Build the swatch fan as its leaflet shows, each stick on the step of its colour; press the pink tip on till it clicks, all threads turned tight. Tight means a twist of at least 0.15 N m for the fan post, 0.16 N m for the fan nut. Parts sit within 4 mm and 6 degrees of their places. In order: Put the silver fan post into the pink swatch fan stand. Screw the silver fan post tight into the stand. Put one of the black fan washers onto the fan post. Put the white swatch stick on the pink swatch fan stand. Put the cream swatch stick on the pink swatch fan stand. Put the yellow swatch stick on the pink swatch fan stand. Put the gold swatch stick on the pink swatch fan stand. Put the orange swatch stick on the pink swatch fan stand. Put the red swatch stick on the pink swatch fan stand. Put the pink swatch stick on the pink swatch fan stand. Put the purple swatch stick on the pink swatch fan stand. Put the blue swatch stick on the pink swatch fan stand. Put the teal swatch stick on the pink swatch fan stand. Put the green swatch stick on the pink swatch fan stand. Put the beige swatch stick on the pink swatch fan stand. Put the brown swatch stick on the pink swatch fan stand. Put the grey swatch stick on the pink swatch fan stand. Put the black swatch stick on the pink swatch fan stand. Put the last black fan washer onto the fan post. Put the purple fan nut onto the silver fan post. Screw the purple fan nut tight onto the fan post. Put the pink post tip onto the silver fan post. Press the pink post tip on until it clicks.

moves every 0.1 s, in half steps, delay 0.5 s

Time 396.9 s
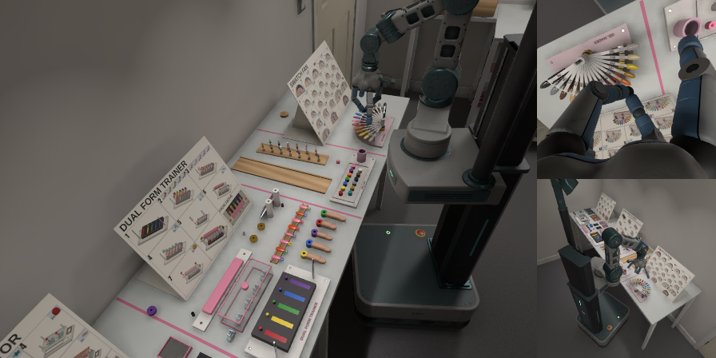C543 R581700553499600500400499504001t500492657i598500656m500511658r403500656e635595525

R514512505
hold
hold
R500500500
hold
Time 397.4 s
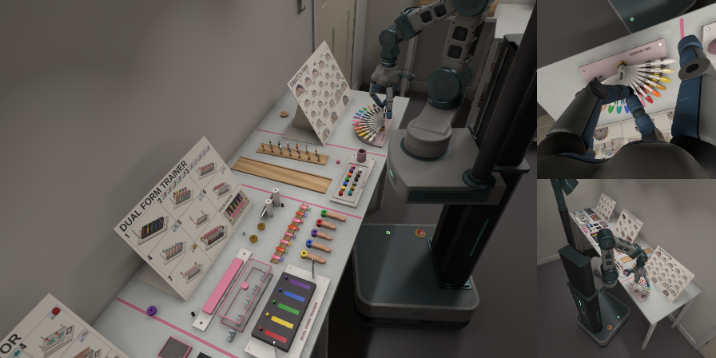C543 R599702561499600500400499499001t500492657i598500656m500511658r403500656e641595520

hold
R500510500
R500520500
R502532501
R502540501
R501538498
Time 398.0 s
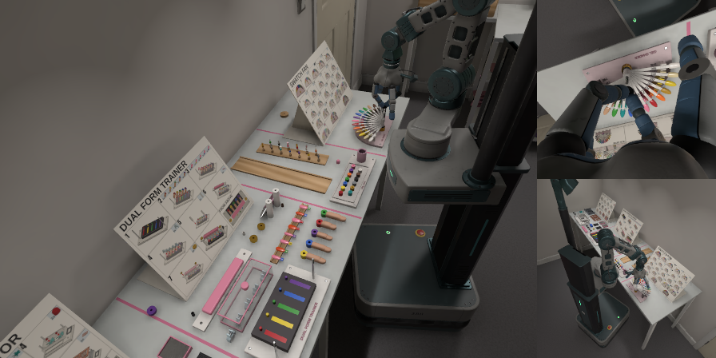C543 R601704562500600500400500498001t500492657i598500656m500511658r403500656e641595520

R501528498e490506518
R500518500e496508512
R500512500
R500510500
hold
